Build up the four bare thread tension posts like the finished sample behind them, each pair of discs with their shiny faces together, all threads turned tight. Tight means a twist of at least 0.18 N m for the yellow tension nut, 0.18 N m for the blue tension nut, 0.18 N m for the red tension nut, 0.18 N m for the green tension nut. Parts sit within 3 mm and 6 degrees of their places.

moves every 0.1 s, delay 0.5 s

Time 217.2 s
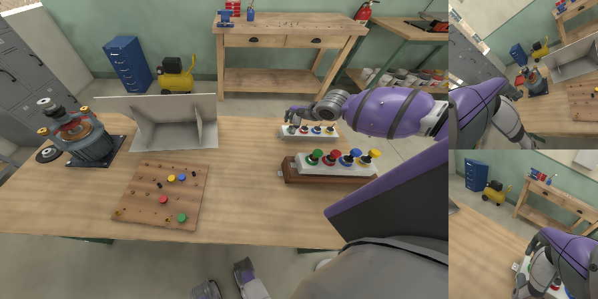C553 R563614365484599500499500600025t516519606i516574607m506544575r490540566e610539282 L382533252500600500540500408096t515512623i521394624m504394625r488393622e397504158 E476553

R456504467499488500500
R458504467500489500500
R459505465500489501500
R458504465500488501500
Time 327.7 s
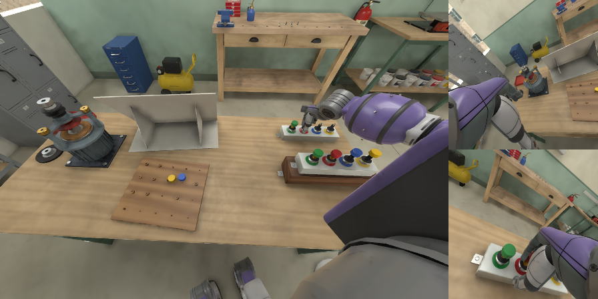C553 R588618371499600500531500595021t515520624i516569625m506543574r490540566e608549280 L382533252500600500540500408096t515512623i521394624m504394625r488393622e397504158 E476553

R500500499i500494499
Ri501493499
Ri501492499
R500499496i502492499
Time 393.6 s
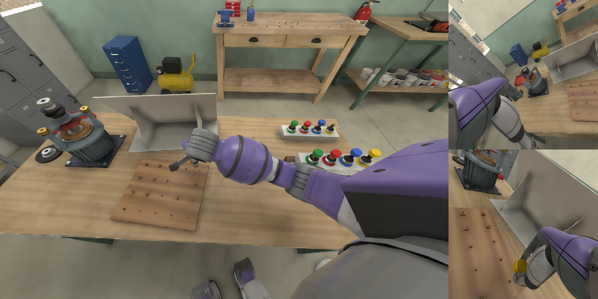C553 R470618327500600500453500588014t515526624i515565625m507545563r490543556e551590290 L382533252500600500540500408096t515512623i521394624m504394625r488393622e397504158 E476553

R548494523500508500500e535481499
R549493524500509500500e533481497
R548493524500509499500e529481496
R547493524500509499500
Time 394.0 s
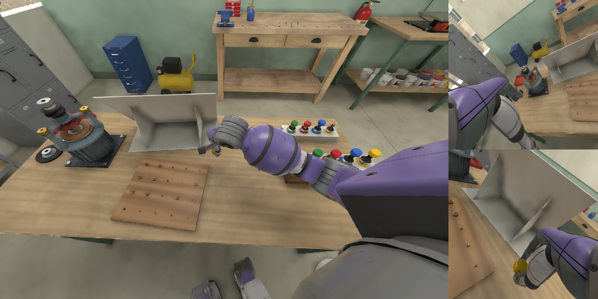C553 R491615337500600500465500594014t515526624i515565625m507545563r490543556e567586290 L382533252500600500540500408096t515512623i521394624m504394625r488393622e397504158 E476553

R548493524500509500500
R548494522500509500500
R549494521501509499500
R549494520501509499500
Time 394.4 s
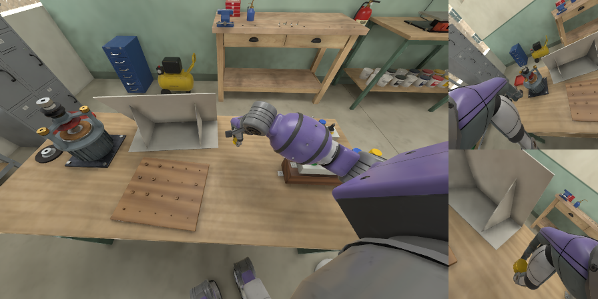C553 R512611347500600500477500597014t515526624i515565625m507545563r490543556e582578288 L382533252500600500540500408096t515512623i521394624m504394625r488393622e397504158 E476553

R550494519500509500500
R551495518500509500500e520475493
R551496516500508500500
R551496514500508500500
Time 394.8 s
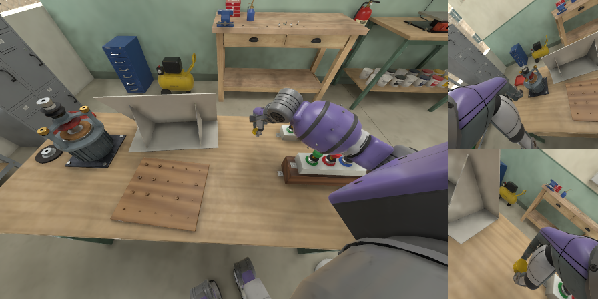C553 R533609357500600500490500600014t515526624i515565625m507545563r490543556e593570286 L382533252500600500540500408096t515512623i521394624m504394625r488393622e397504158 E476553

R551497513500509500500
R553498512500509499500
R553498510500509499500
R553498509501509500500
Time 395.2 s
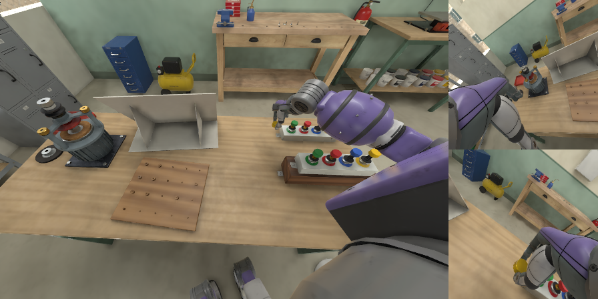C553 R554607365500600500504500600014t515526624i515565625m507545563r490543556e602560283 L382533252500600500540500408096t515512623i521394624m504394625r488393622e397504158 E476553

R552499507501508500500
R553500505500507499500
R554500505500506499500
R554501505500505500500
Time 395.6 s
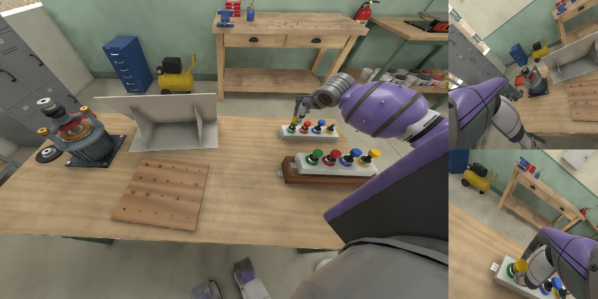C553 R577606370500600500516500599014t515526624i515565625m507545563r490543556e608551280 L382533252500600500540500408096t515512623i521394624m504394625r488393622e397504158 E476553

R552502504500503500500
R544506503
R533510502500501499500
R520514501
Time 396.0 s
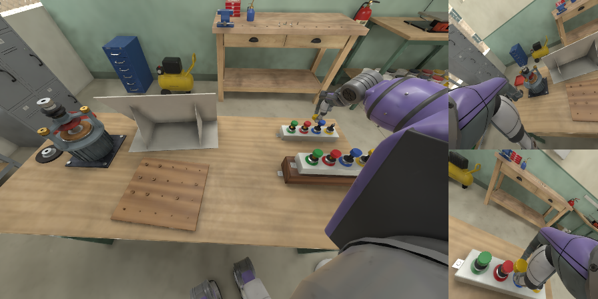C553 R600605373500600500527500596014t515526624i515565625m507545563r490543556e611546277 L382533252500600500540500408096t515512623i521394624m504394625r488393622e397504158 E476553

R509513501
R502509500
R500503500
hold
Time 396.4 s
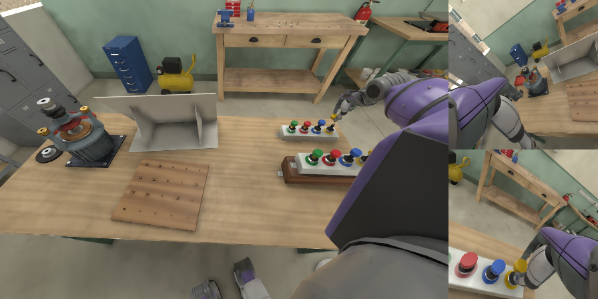C553 R620607374500600500531500595014t515526624i515565625m507545563r490543556e611546276 L382533252500600500540500408096t515512623i521394624m504394625r488393622e397504158 E476553

hold
R500501500
R500502500
R500503500
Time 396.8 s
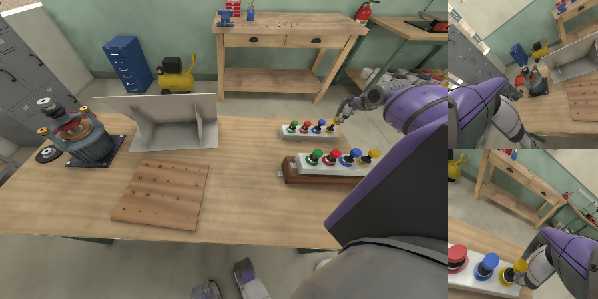C553 R624611374500600500531500595014t515526624i515565625m507545563r490543556e610548278 L382533252500600500540500408096t515512623i521394624m504394625r488393622e397504158 E476553

R500503500
R500503500
R500502501
R500502501
R500503500
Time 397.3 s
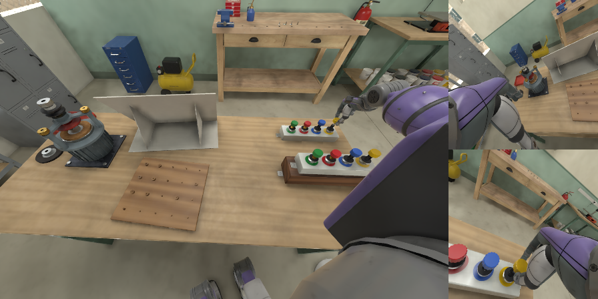C553 R624612374501600500531500595014t515526624i515565625m507545563r490543556e609549278 L382533252500600500540500408096t515512623i521394624m504394625r488393622e397504158 E476553

hold
R500502500
hold
hold
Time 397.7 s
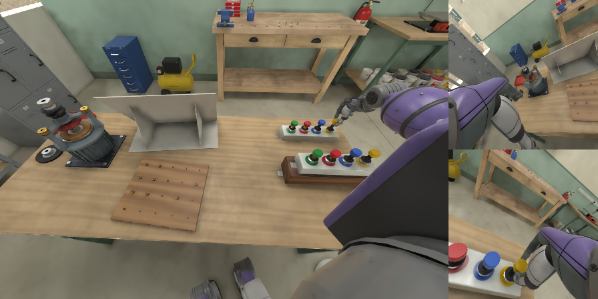C553 R624613374501600500531500595014t515526624i515565625m507545563r490543556e609550278 L382533252500600500540500408096t515512623i521394624m504394625r488393622e397504158 E476553

hold
Rt500507498i501493498
Rt501500500i500499500
Rt500499500i500501500
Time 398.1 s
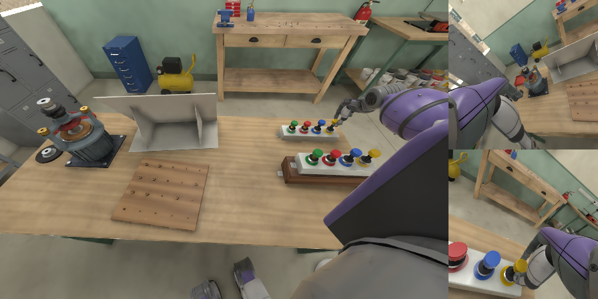C553 R624614374501600500531500595014t515526624i515565625m507545563r490543556e609550278 L382533252500600500540500408096t515512623i521394624m504394625r488393622e397504158 E476553

Rt500499500i500502500
Rt500498500i500502500
Rt500497500i500502500
Rt500495500i500506500m500499504r500499504
Rt500497500m500498507r500499505
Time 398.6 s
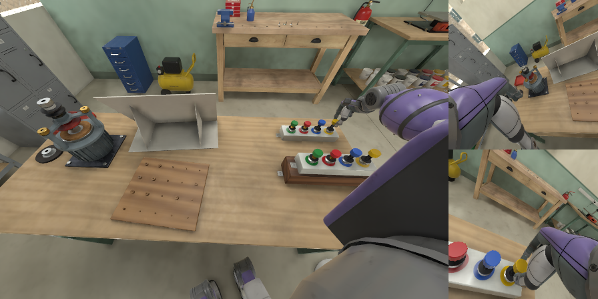C553 R624614374501600500531500595016t515525624i515566625m507545563r490543556e609550278 L382533252500600500540500408096t515512623i521394624m504394625r488393622e397504158 E476553

Rt500498500m500498507r500499505
Rm500500506r500499505
R499501497m500501504r500499505
R497503491m500501503
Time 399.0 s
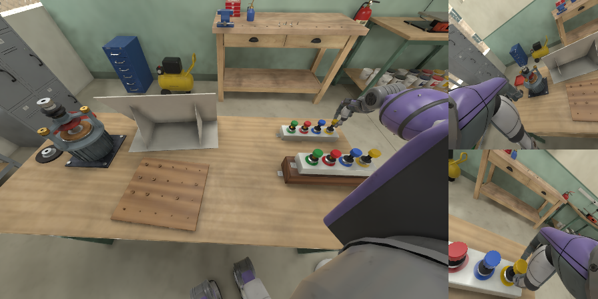C553 R624614374501600500531500595020t515522624i515569625m507545563r490543556e609550278 L382533252500600500540500408096t515512623i521394624m504394625r488393622e397504158 E476553

R500504487
R506502487
R508502486
R505502484499500501500i500493499
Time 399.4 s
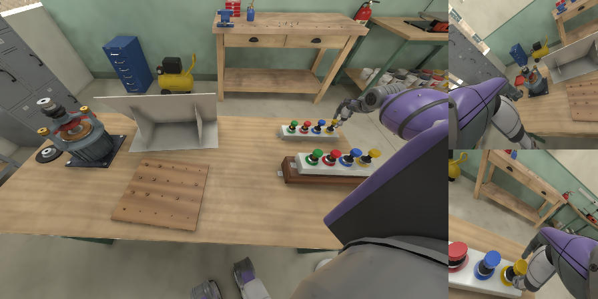C553 R624614374501600500531500595024t515520624i515574625m507543572r490541563e609550278 L382533252500600500540500408096t515512623i521394624m504394625r488393622e397504158 E476553

R500502483i501491499
R494502484i501490499
R488501489i502490499
R483501494500499500500i503491500
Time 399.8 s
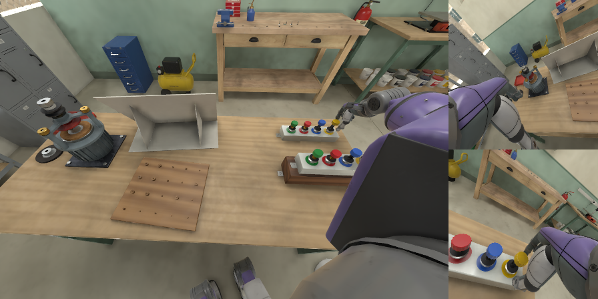C553 R625615369501600501531499595027t515520624i515580626m507544574r490540566e611549274 L382533252500600500540500408096t515512623i521394624m504394625r488393622e397504158 E476553

R481501501i502493500
R484502507i502499501
R489503512i501503501
R494502515i500505501e497491517
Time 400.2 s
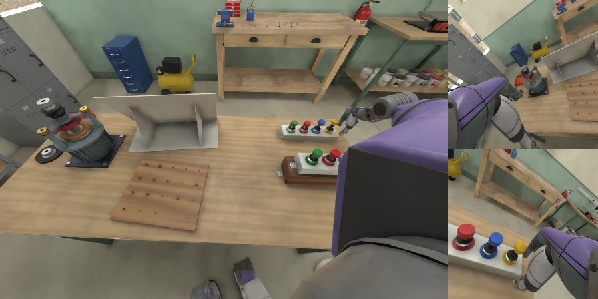C553 R625615363500600500532500595026t515519624i514577625m507544574r490540566e613550268 L382533252500600500540500408096t515512623i521394624m504394625r488393622e397504158 E476553

R501500514i499507501e497491517
R507499514i499508501e497491516
R511500510i498507500e497495512
R516500506i498508500
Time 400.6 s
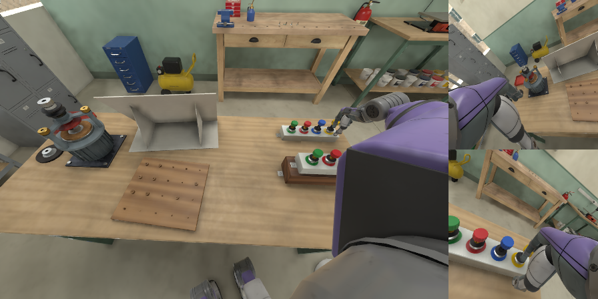C553 R618615364500600500531500595020t515519624i516566625m507544574r490540566e613551267 L382533252500600500540500408096t515512623i521394624m504394625r488393622e397504158 E476553

R519500499i497509500
R519501492
R513502487i498497499
R507501485i499494500
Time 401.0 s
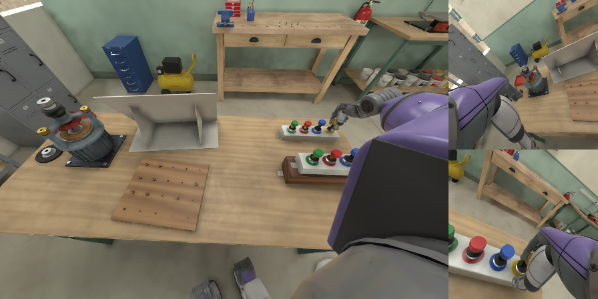C553 R619615370500600500531500595022t515520624i517569625m507544574r490540566e612547273 L382533252500600500540500408096t515512623i521394624m504394625r488393622e397504158 E476553

R500501485i500493500
R494501486i501492500
R489500490i501491500
R484500494i502490500
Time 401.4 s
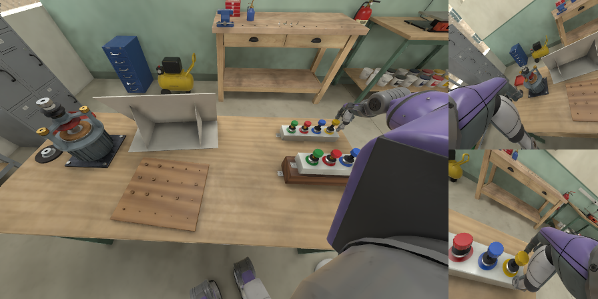C553 R625615369500600500531500595028t515520624i514582625m507544574r490540566e612547274 L382533252500600500540500408096t515512623i521394624m504394625r488393622e397504157 E476553

R480501500i502490499
R481502507
R487503512i501501500
R494502515i500505501
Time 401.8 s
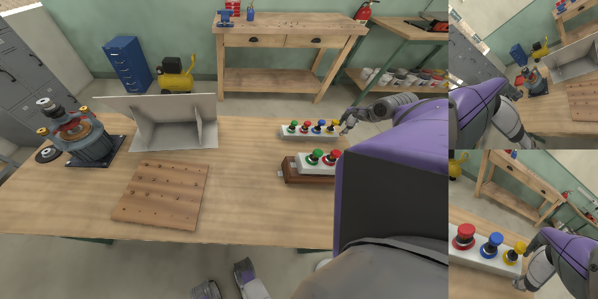C553 R625615363501600500532500595028t515519624i513580625m507544574r490540566e613549268 L382533252500600500540500408096t515512623i521394624m504394625r488393622e397504158 E476553

R501501515i500507501
R507500514i499509502
R512500511i499510501
R516500506i498509501e498495508
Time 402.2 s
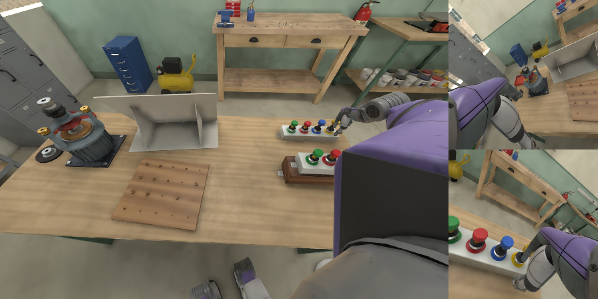C553 R618615364500600501531499595020t515519624i515566624m507544574r490540566e614550267 L382533252500600500540500408096t515512623i521394624m504394625r488393622e397504158 E476553

R516500502i497510501
R512501499
Ri498498500
Ri499496499
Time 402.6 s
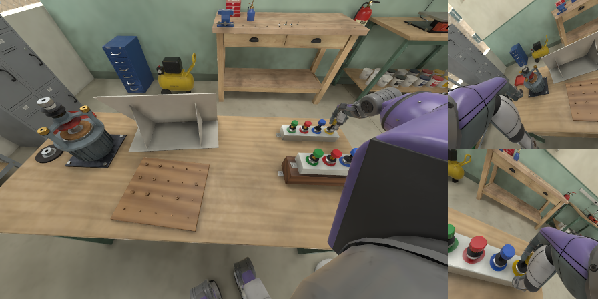C553 R618615370500600500531500595022t515520624i517569625m507544574r490540566e612547274 L382533252500600500540500408096t515512623i521394624m504394625r488393622e397504158 E476553

Ri500495499
Ri501493499
R503500497i501492500
R507500493i501492500
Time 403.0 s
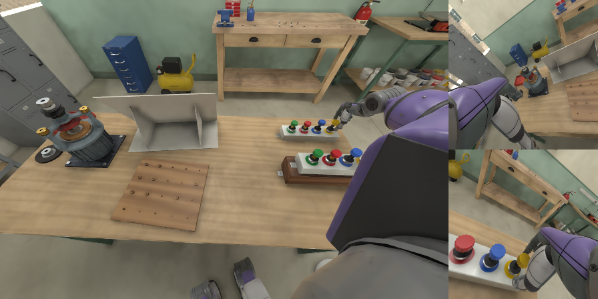C553 R623615371500600500531500595028t515520624i514581626m507544574r490540566e611546276 L382533252500600500540500408096t515512623i521394624m504394625r488393622e397504158 E476553

R508500489i501490499
R506501485i501489499
R500501484i502488499
R493500485i502488499
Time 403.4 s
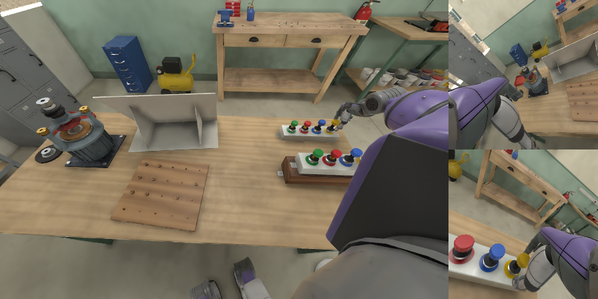C553 R623615371500600500531500595028t515519624i514580625m507544574r490540566e611546276 L382533252500600500540500408096t515512623i521394624m504394625r488393622e397504157 E476553

R487500489i502489499
R483501494i502491499
R482502501i502497500
R484502507i501502500
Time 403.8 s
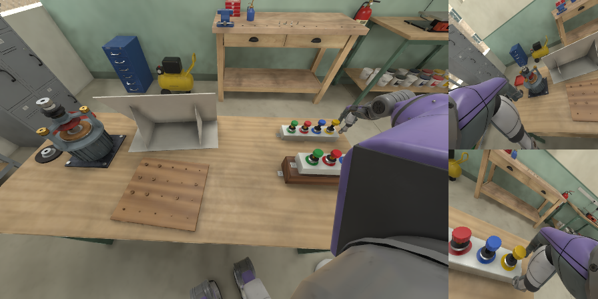C553 R626616366500600500531500595027t515519624i514578625m507544574r490540566e613546272 L382533252500600500540500408096t515512623i521394624m504394625r488393622e397504157 E476553

R489500512i500505501
R494499514i500507501
R500500515i499509502
R507500514i499509501e496489518
